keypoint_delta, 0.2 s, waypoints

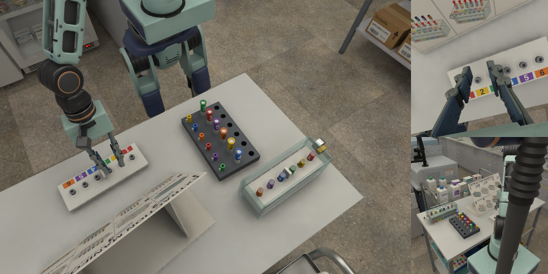R -256 698 337, 13 97 -21, -86 0 -51, 32. Base. Camera 792, 0 86 51, 100 0 0

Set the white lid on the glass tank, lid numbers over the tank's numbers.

R460506498502499503507499497 B500500500
